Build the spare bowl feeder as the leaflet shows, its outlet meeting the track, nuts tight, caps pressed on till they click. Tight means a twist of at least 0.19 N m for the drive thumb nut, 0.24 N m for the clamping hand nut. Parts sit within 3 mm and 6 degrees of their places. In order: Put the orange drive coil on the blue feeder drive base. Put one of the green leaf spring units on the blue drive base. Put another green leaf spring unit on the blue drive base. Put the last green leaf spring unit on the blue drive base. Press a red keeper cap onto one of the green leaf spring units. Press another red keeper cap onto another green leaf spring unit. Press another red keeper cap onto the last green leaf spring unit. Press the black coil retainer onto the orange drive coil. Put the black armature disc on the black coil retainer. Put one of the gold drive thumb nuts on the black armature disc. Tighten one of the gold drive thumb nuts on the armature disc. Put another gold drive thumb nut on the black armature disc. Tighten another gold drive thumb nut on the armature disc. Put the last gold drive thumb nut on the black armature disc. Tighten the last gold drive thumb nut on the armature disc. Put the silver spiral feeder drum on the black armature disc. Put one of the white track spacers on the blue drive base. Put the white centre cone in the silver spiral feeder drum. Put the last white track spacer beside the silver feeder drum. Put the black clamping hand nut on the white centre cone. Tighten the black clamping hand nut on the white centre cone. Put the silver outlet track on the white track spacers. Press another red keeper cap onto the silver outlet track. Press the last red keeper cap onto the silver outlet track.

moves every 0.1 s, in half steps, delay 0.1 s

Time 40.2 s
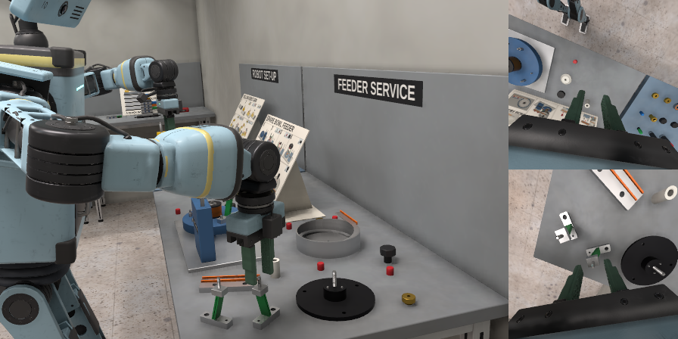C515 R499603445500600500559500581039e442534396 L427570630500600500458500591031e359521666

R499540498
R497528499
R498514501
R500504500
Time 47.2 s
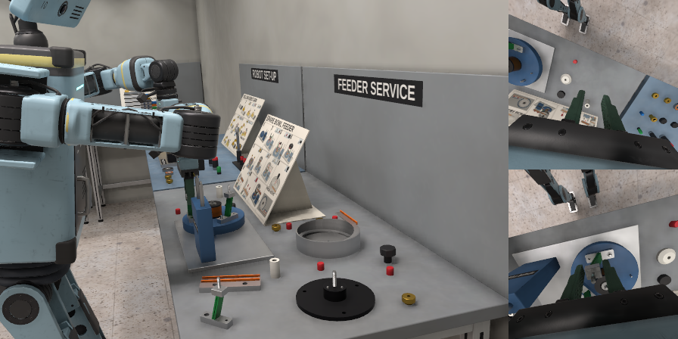C515 R451601559500600499473501596035e469542485 L427570630500600500458500591031e359521666

R500494500
R500488500
R502474499
R503460496
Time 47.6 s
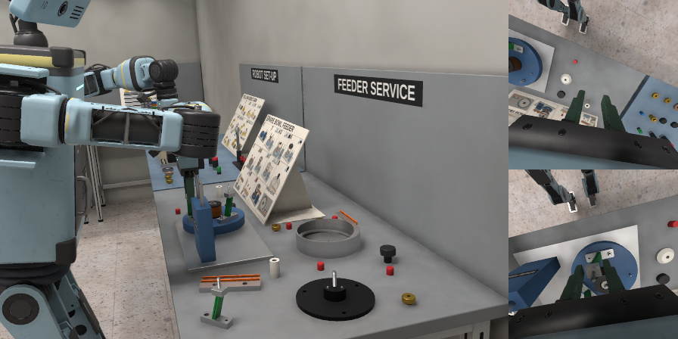C515 R451599559500600499473501596035e470542485 L427570630500600500458500591031e359521666

R504446486500504500500
R507434474500506500500
R512428458500508500500
R516426444500512500500
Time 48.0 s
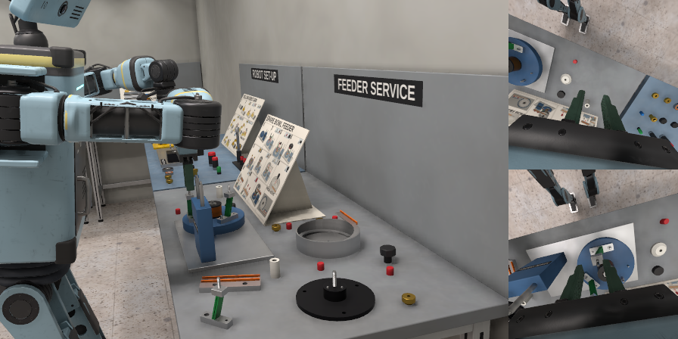C515 R452588556501600500475501597035e471536482 L427570630500600500458500591031e359521666

R518428432498514501500
R520434422498516501500
R524446413500518500500
R525462403500520500500
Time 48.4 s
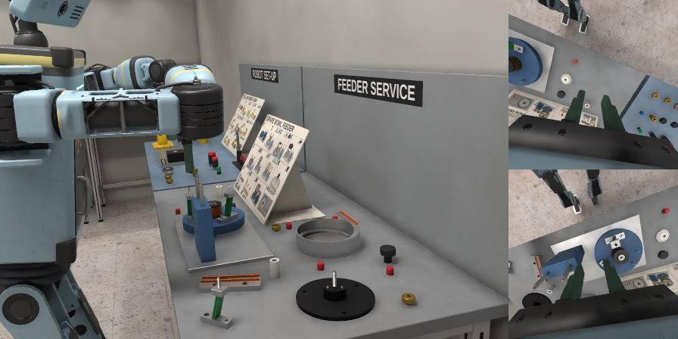C515 R456573542501600500485500599035e474528468 L427570630500600500458500591031e359521666

R527480393498522501500
R528494386498522501500
R529502383498524501500
R529510383498524501500
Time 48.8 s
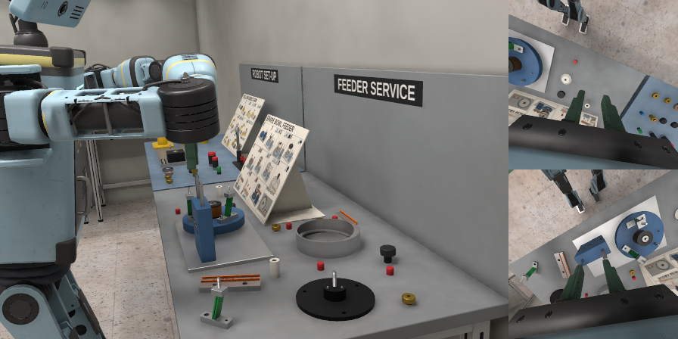C515 R462567520501600500500500600035e473526445 L427570630500600500458500591031e359521666

R527522388498522501500e453506385
R527532393500522500500e446508393
R526542396500522500500e440514400
R525550398498520501500e436516409
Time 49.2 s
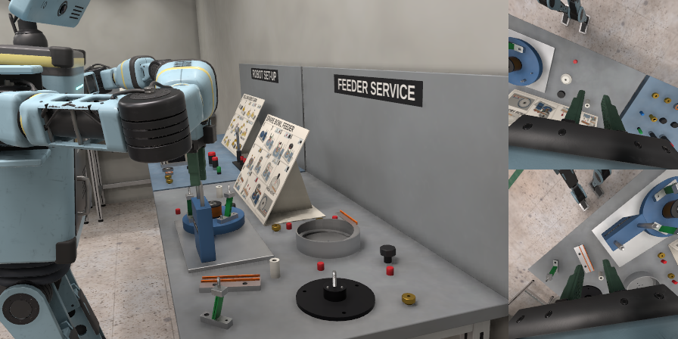C515 R468572496500600500518500598035e464528419 L427570630501600500458500591031e359521666

R524552399497520499500
R524552399499520498500
R524554401500520500500
R524554401500522500500
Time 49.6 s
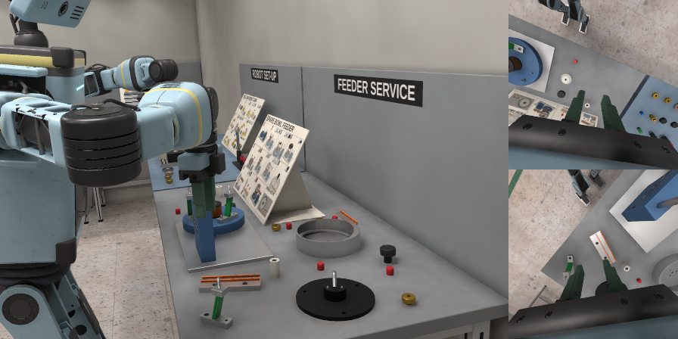C515 R473583474500600500532500595035e449531401 L427570630501600500458500591031e359521666

R524554404497520499500
R520550410497518499500
R518544427500514500500
R513536448500510500500
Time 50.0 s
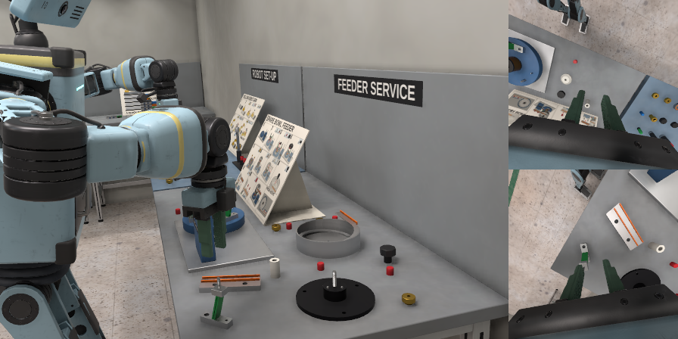C515 R479594454500600499546501589035e436531391 L427570630500600500458500591031e359521666

R507524471499506498500
R504512486499504498500
hold
R500502500
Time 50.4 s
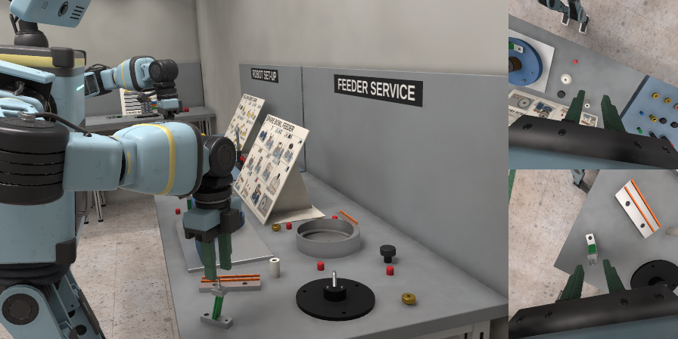C515 R481600446500600500551500586035e432531388 L427570630500600500458500591031e359521666

hold
hold
hold
R500506500
R500516500
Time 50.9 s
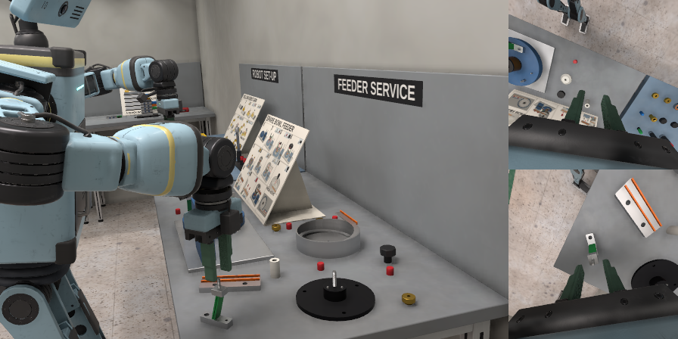C515 R481600446500600499551500586035e432531388 L427570630500600500458500591031e359521666

R498530501501498502500
R498542501
R497546499
R499542498
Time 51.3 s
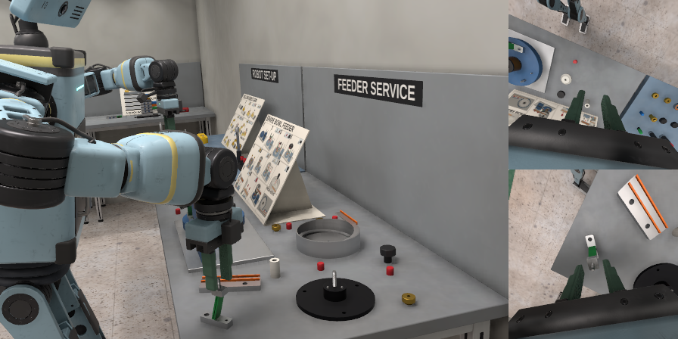C515 R481606446499600500550500586035e433533389 L427570630500600500458500591031e359521666

R500528500
R500514500
hold
hold
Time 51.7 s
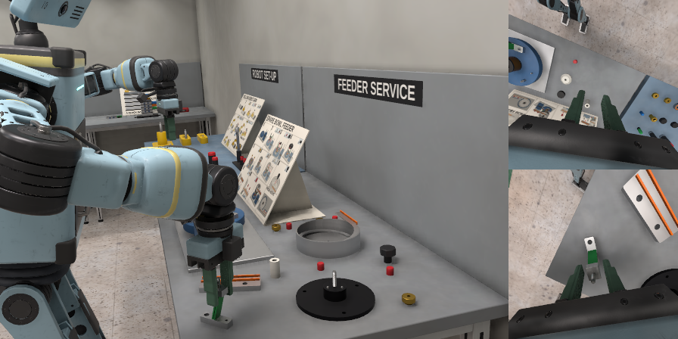C515 R481612446499600500550500586035e434535390 L427570630500600500458500591031e359521666

R498500501502500499465
hold
R500500500
hold
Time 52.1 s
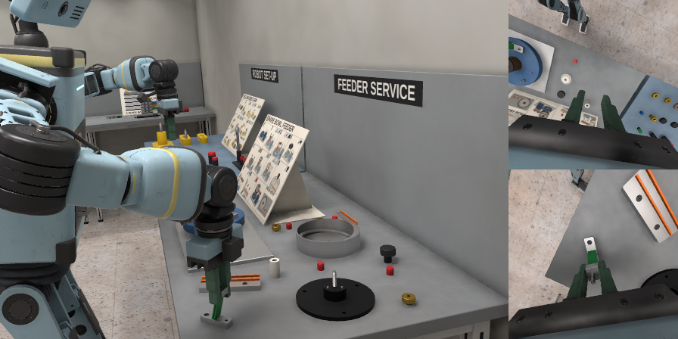C515 R481612446500600501550499586020e433534390 L427570630500600500458500591031e359521666

hold
hold
R501496502 L501504497
R502490504 L501512493
R502478512 L501530486
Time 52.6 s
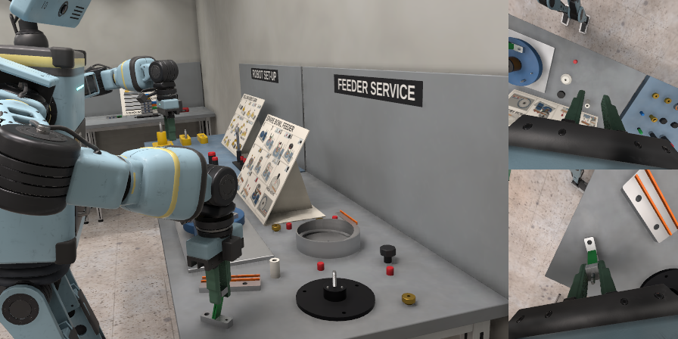C515 R481612446500600501550500586019e433534390 L427570630500600500458500591031e359521666

R503466528 L503546480
R508458553e534498521 L506560472
R511458576e552502534 L506572465
R512458595e566508549 L508580464
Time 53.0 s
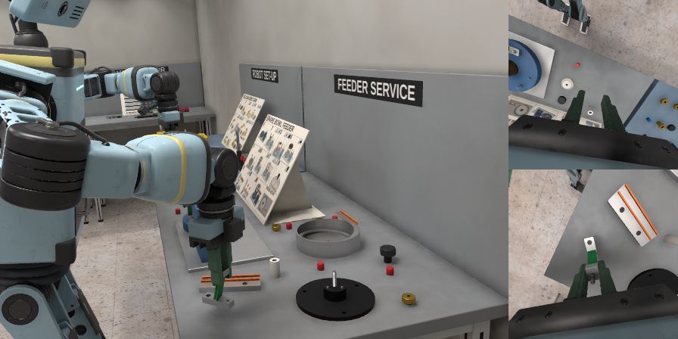C515 R482605454500600501550499586019e437534392 L428581625500600500458500591031e362523666

R512460607500502500500e573510561 L507580462
R511460610500510500500 L507578462
R510460608500524500500 L505578463500502500500
R508462609500542500500 L505578463
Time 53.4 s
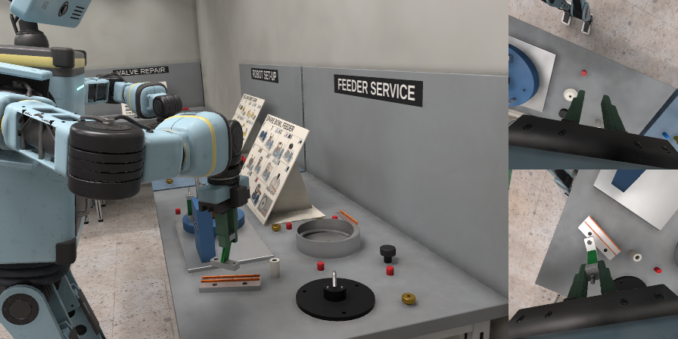C515 R484596477500600500555500584019e451536404 L430598617500600500458500591031e370528665

R505462608500558500500 L506574465
R502460610500572500500 L504564473e535522488
R499462609500582500500 L503548480
R495460607500586500500 L504528491
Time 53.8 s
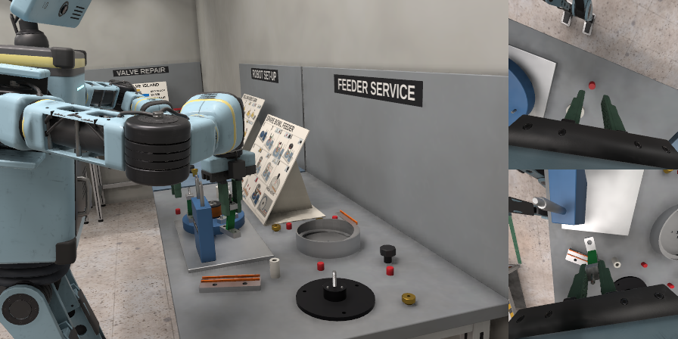C515 R484587500500600500586500551019e465537423 L431613610500600500459500591031e379535663

R493462606499586498500e538486598 L500516496
R491462607499586498500 L499506498
R488462606500586500500
R484462606500588500500
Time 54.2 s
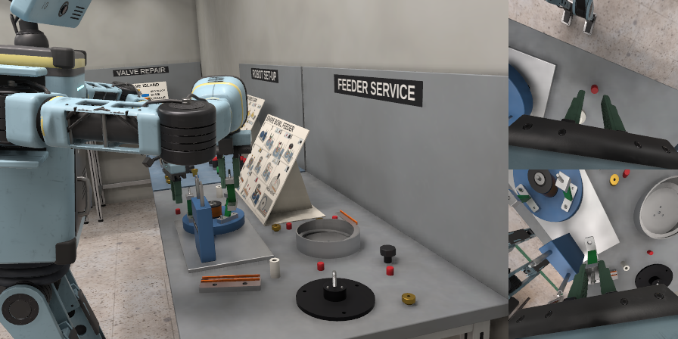C515 R482579523500600500599500489019e473534444 L431616609500600500459500591031e381536662

R481464605500586500500
R477468605499586498500
R476476603499586498500
R475490602500584500500
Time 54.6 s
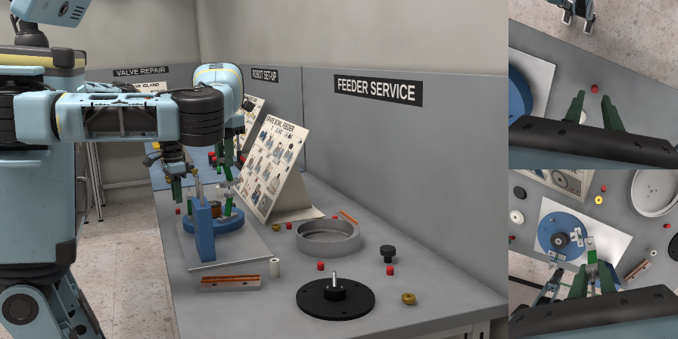C515 R477572545500600500573500432019e475531467 L431616609500600500459500591031e381536662

R473504598500582500500
R472524592499578498500
R472542587499572498500
R473556582500568500500
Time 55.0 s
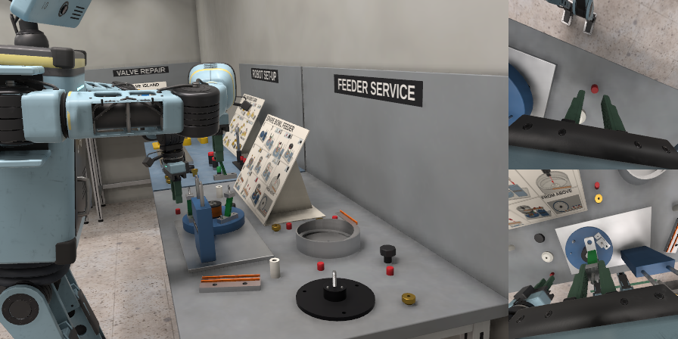C515 R471575566500600499522499402019e470531488 L431616609500600500459500591031e381536662

R478560573502562499500
R480556556502548499500
R485544540502534499500 L500500500
R493528522500520500500
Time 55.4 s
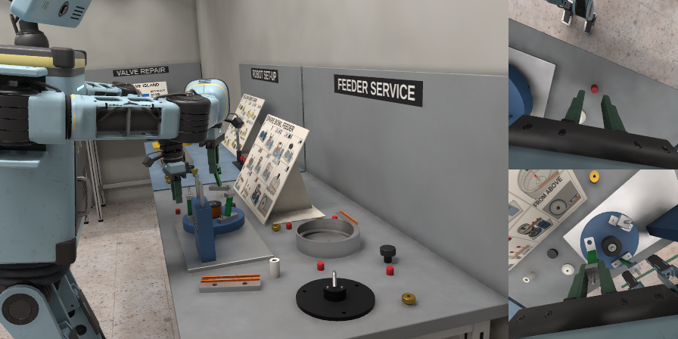C515 R466586580500600500482500402019e463536503 L431616609500600500459500591031e381536662

R498514510500510500500
R499506503
R500502500
hold
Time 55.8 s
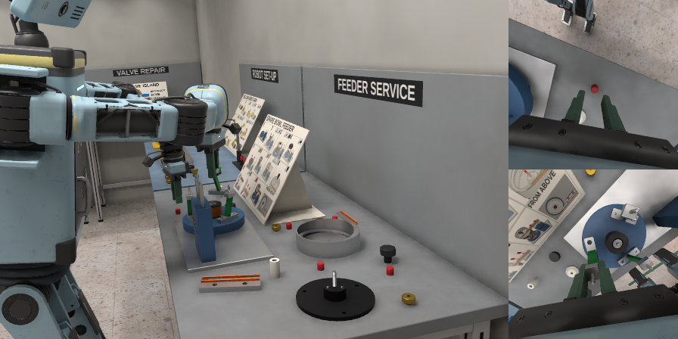C515 R466589583500600500475500403019e461538506 L431616609500600500459500591031e381536662

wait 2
R500500500
R500502500
R500506500499500498500
R498510501
R498510501
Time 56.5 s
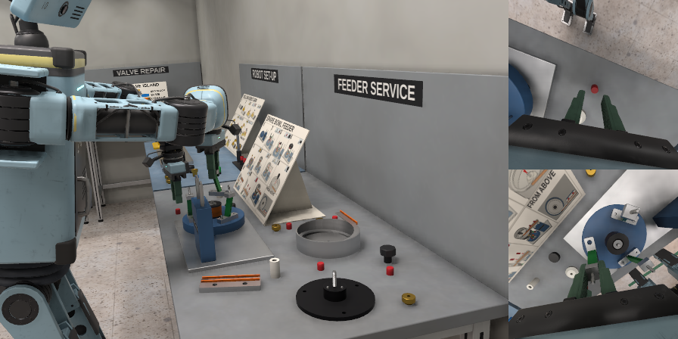C515 R466590583501600500475500403019e461539506 L431616609500600500459500591031e381536662

R500510500
R500510500
R498510501501498497500
R498510501
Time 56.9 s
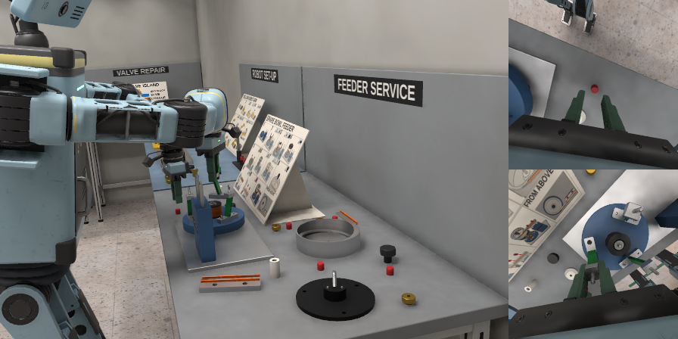C515 R466593583501600500475500403019e461540506 L431616609500600500459500591031e381536662

R499510498
R499510498
R500510500
R500510500
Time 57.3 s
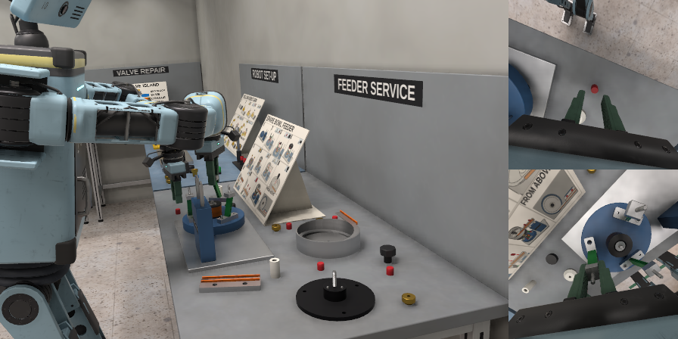C515 R465595583502600500476501403019e461541506 L431616609500600500459500591031e381536662

R500510500
R500510500
R500510500
R500510500
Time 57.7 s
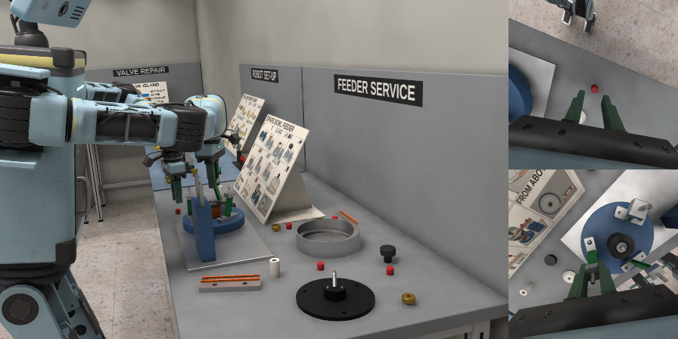C515 R466597583502600500475501403019e460542506 L431616609500600500459500591031e381536662

R500510500
R500512500
R500512500
R500510500
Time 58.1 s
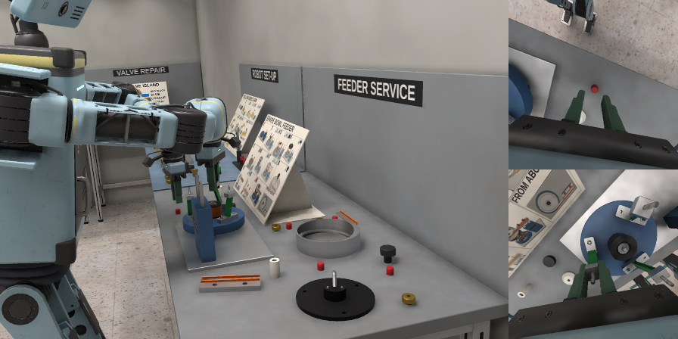C515 R466600583502600500476501403019e460543506 L431616609500600500459500591031e381536662

R500506500
hold
R500502500
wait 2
R500500500500500500512 L498506501
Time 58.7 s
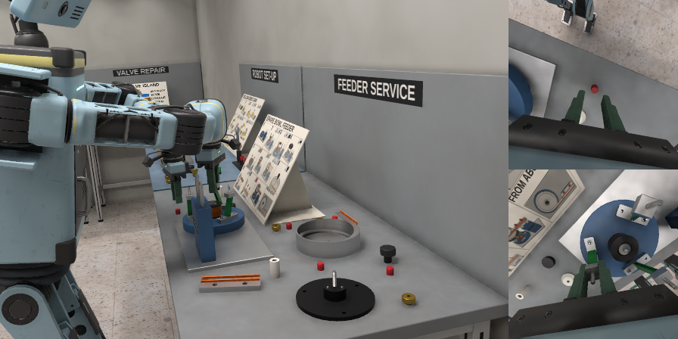C515 R466601583502600500476501403019e460544506 L431616609500600500459500591031e381536662

L498512501
L496522502
L496530502
L496532502
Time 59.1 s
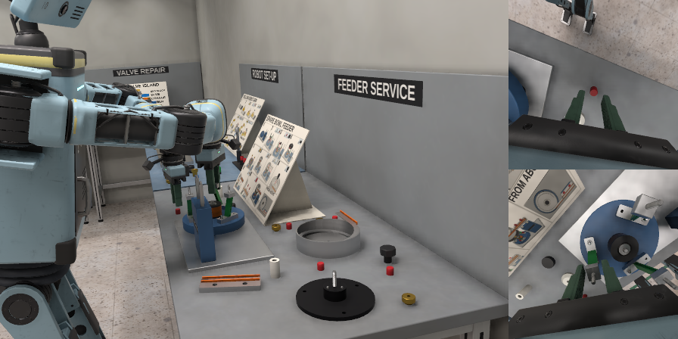C515 R466601583502600500476501403031e460544506 L430620609500600500459500591031e381537662

L498528501
L499520498
L502510499
hold
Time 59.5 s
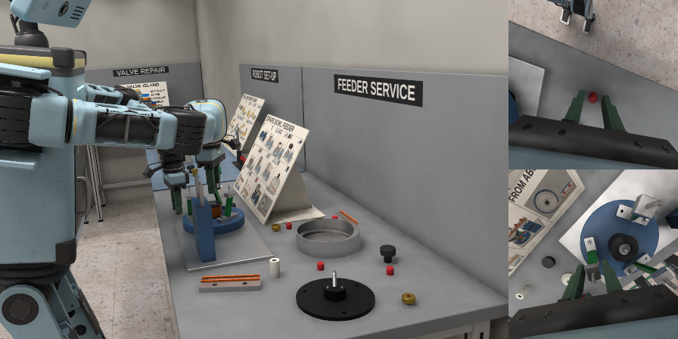C515 R466601583502600500476501403031e460544506 L430625609500600500459500591031e382540661

hold
L498500501500500500469
hold
hold
hold
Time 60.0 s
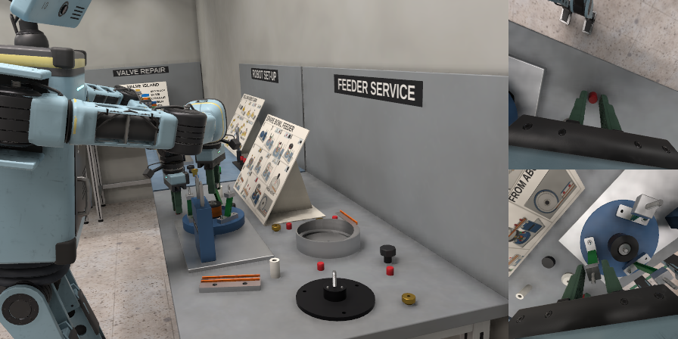C515 R466601583502600500476501403031e460544506 L430625610500600500459500591016e382540661

hold
hold
R502494499 L500496500
R502488499 L501490497500502500500
R500474500 L504478491500510500500
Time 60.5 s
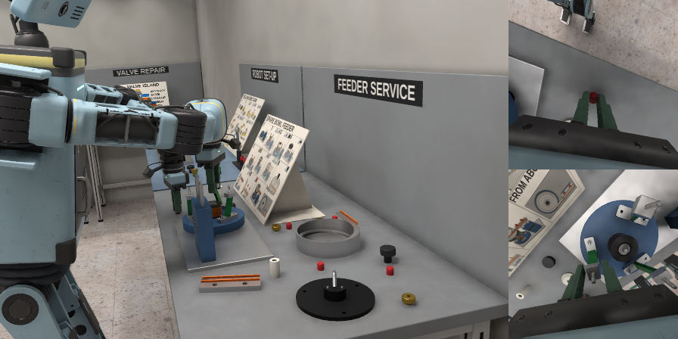C515 R466600583502600500476501403031e460544506 L430625610500600500459500591015e382540661

R501462497 L507470483500520500500
R507452492 L514464467500538500500
R516448483 L518462452500556500500e546484485
R529452464 L524462439500570500500e560482477
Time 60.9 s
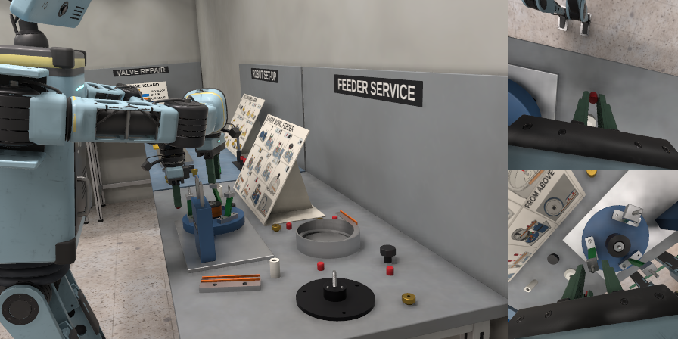C515 R467591582502600500476501403031e461540505 L432618604500600500479500598015e384538661

R543462445 L526466434501578502500e568484471
R556476427 L529468430501582502500e572486464
R564486416499500503500 L529468430500584500500e570484461
R569500412 L529466430498582501500e566480458
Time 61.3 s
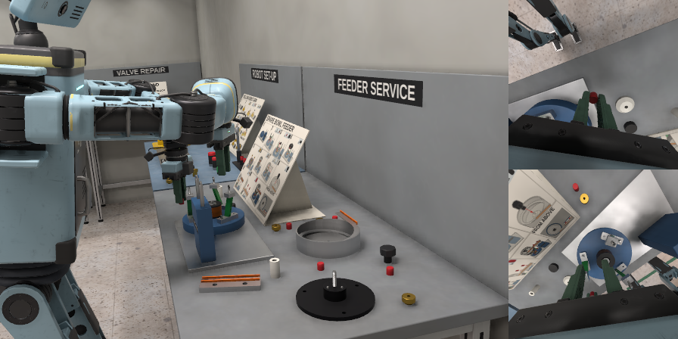C515 R477584569502600500475501403031e467536495 L438610590500600500537500593015e399535654

R569514412 L527468431498582501500e564480455
R567526413500498500500 L525470432500580500500
R565534413 L524474438499574498500
R565538413 L520482449499560498500
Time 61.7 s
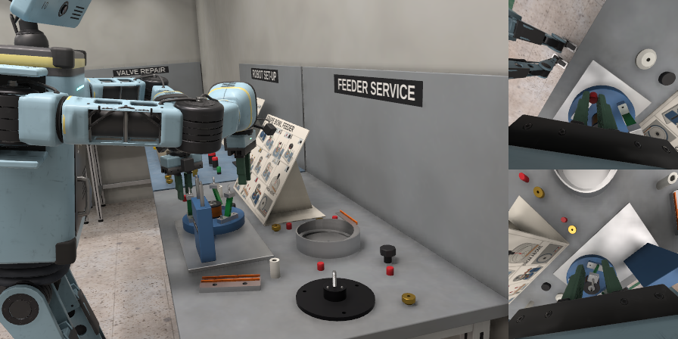C515 R491587550501600500476501403031e473537477 L444604576499600500583500556015e413531645

R564542416 L514492463500544500500
R563542419 L509498479500526500500
R562542417498500501500 L504500491
R564542416 L501502497500502500500
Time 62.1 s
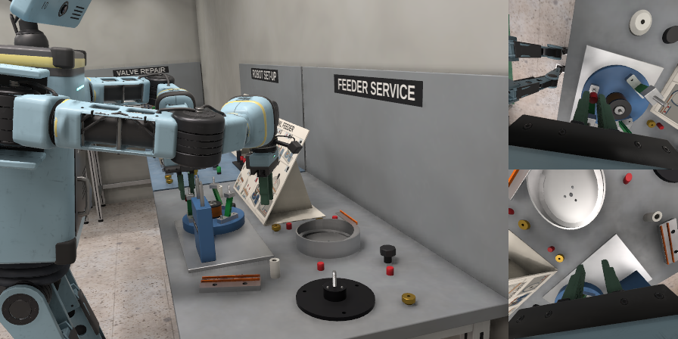C515 R506596532501600500477500403031e474541463 L447602569500600500595500530015e420530638

R564542416 L500502500
R564542416500498500500
R564542416
R562540420
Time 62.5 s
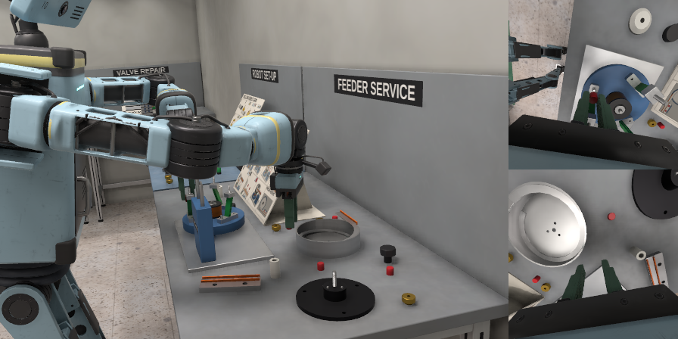C515 R520605514500600500477500403031e473544455 L447602569500600500595500530015e420530638

R555540425
R544536438
R534528457
R519520476
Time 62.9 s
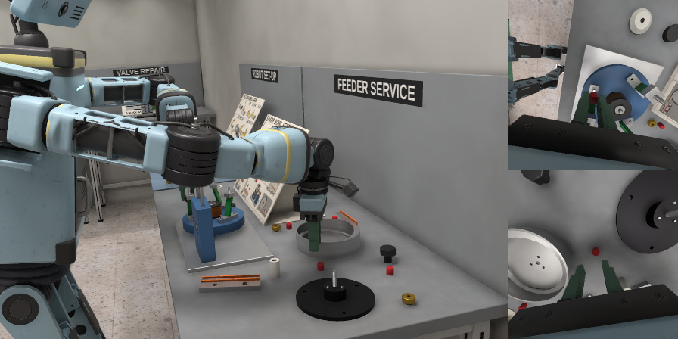C515 R531613500500600500477500403031e472546452 L447602569500600500595500530015e420530638

R509512491
hold
R500500500
hold
hold
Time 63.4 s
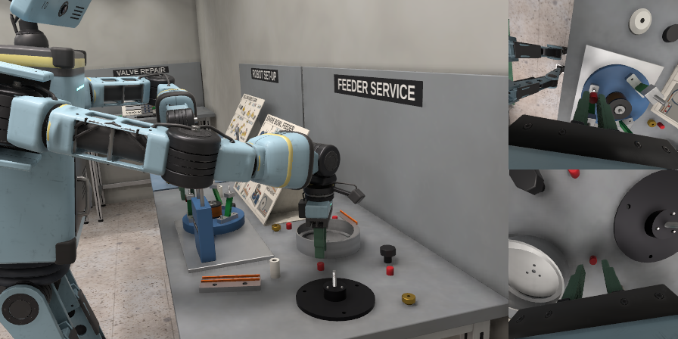C515 R533615498500600500477500403031e472547453 L447602569500600500595500530015e420530638

hold
L500502500
L500504500
L502508499
L502510499
L502512499499502498500
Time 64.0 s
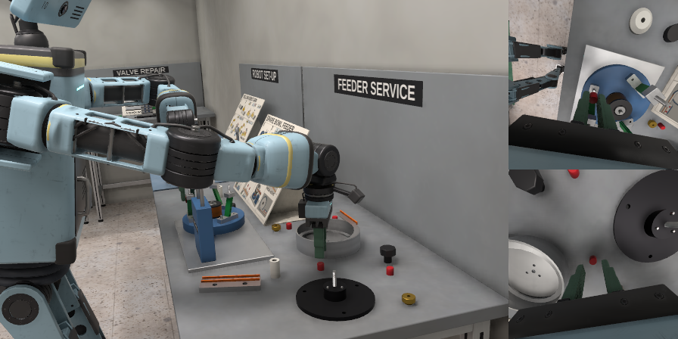C515 R533615498501600500477500403031e472547453 L447603569500600500595500530015e420530638

L502512499
L502512499
L502510499
L502510499
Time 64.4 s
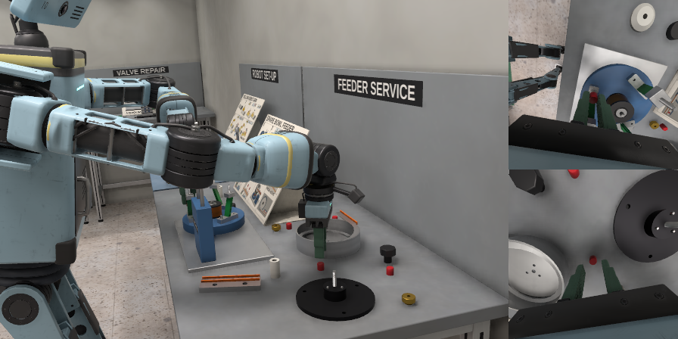C515 R533615498501600500477500403031e472547453 L448606568500600500596500529015e420532638

L500512500
L500512500
L500510500
L500510500
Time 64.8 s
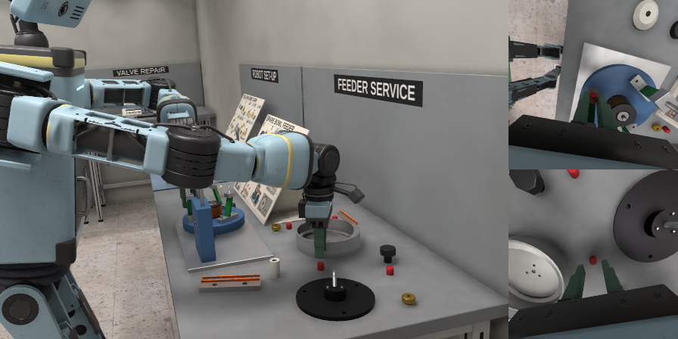C515 R533615498501600500477500403031e472547453 L448608568500600500596500529015e420533637

L500512500
L502512499e501500497
L502512499e501500497
L500512500e500504500
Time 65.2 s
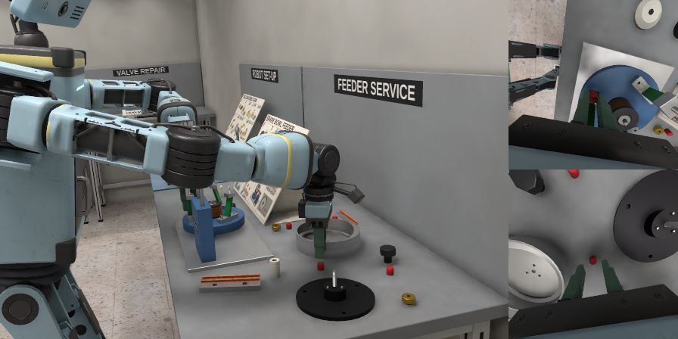C515 R533615498500600500477500403031e472547453 L448610568500600500596500529015e420534637

R500504500 L500512500
L501512497
hold
hold
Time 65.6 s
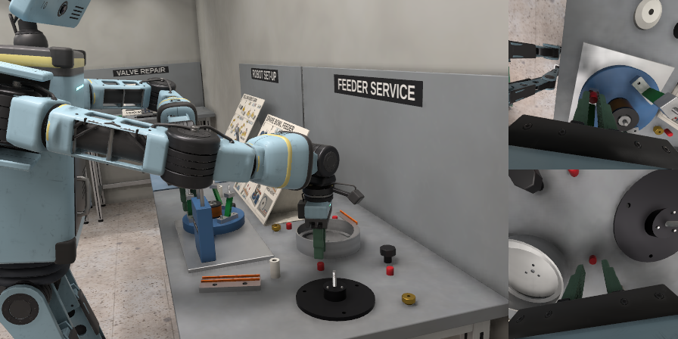C515 R533615498500600500477500403031e471547453 L448611569500600500596499529015e420534637

hold
L502508499
L502504499
L501500497
L501496497
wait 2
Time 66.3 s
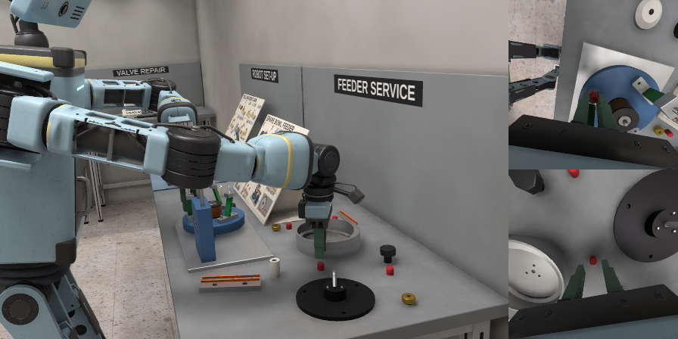C515 R533615498500600500477500403031e472547453 L448611569500600500596500529015e421534637

hold
hold
R499510498 L502498499498500501510
R497520499 L500500500
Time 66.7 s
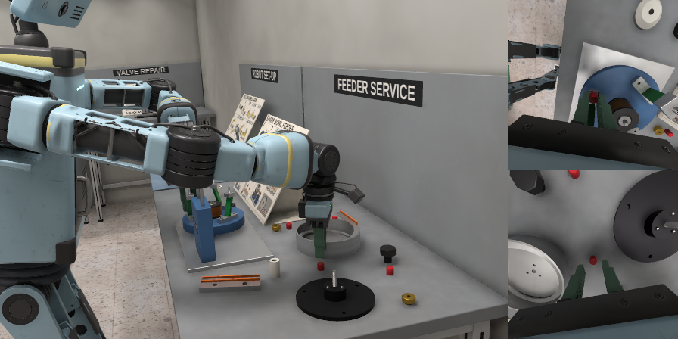C515 R533615498501600500477500403031e472547453 L448611569500600500596500529015e420534637

R496532502501500502500
R499540503
R498532501
R500518500
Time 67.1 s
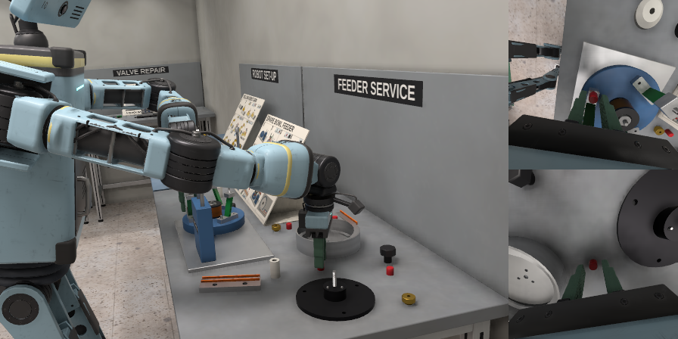C515 R533622498500600500477500403031e471550455 L448611568500600500596500529025e420534637

R500506500
hold
hold
R500500500500500500469
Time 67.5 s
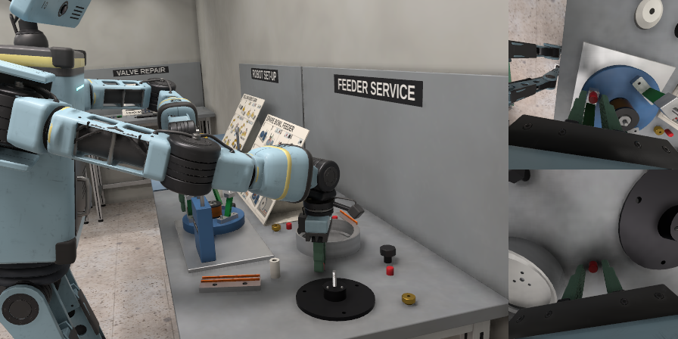C515 R533623498500600500477500403031e471551456 L448611569500600500596500529025e420534637

hold
hold
hold
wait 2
R500496500 L500496500
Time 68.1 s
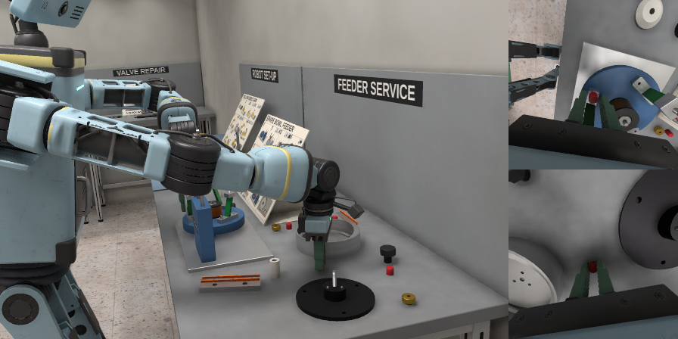C515 R533623498500600500477500403015e471551456 L448611569500600500596500529025e420534637

R498488501 L500490500
R496474509 L498478505
R488462520 L492470515
R475450538 L485466535
